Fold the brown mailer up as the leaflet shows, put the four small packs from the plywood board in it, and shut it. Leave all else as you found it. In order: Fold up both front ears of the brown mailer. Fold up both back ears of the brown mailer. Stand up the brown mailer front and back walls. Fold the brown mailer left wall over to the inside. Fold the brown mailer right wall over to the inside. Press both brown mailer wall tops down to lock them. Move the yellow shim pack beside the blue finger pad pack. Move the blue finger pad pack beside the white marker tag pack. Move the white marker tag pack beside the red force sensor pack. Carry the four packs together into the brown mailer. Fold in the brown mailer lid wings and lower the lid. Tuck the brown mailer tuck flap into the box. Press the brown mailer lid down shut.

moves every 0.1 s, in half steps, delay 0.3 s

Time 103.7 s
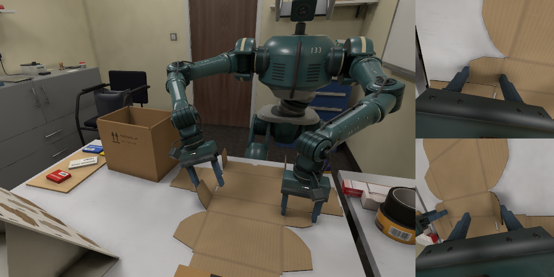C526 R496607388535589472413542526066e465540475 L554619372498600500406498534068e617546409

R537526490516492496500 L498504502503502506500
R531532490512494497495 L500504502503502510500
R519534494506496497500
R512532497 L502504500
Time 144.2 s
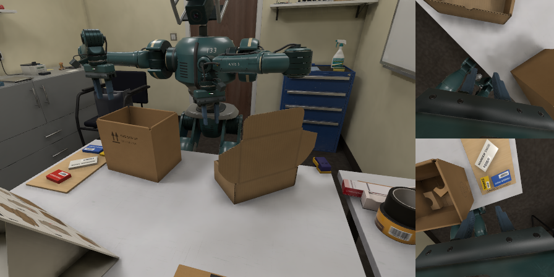C526 R391561471500600500408500539047e354528533 L495583457505599485405500469034e562525436

B500496500
hold
hold
hold
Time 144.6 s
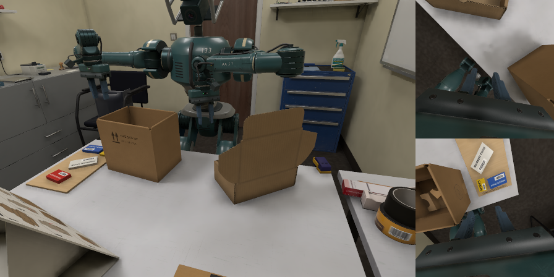C526 R386561472500600500408500539047e349528534 L490583458505599485405500469034e557525438

R500540496
R501580492
R501600492500498500500
R501596490
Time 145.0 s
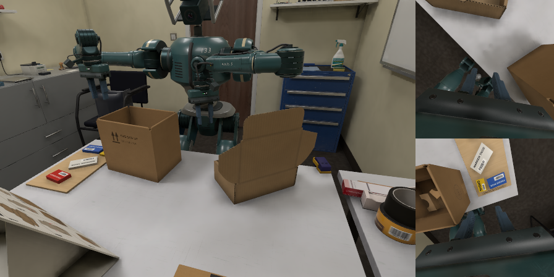C526 R386561472500600500408500539047e349528534 L490583458505599485405500469034e557525438

R501596490500498500500
R501596490500498500500
R499596490
R499594492
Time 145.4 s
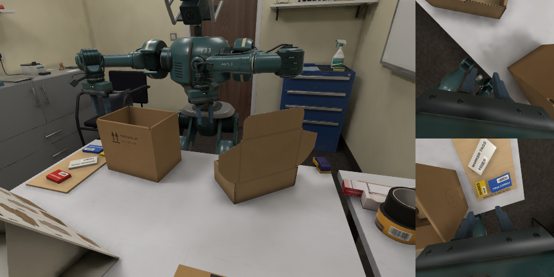C526 R386580471500600500408500538047e348533535 L490583458505599485405500469034e557525438

R501576494498498500500
R502554496e503508490
R500528498
R500508498
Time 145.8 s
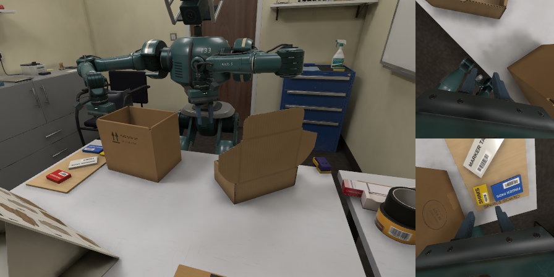C526 R386600469500600500407500537047e349538534 L490583458505599485405500469034e557525438

R500500500
hold
R500504500502500500500
R504528502510500497500
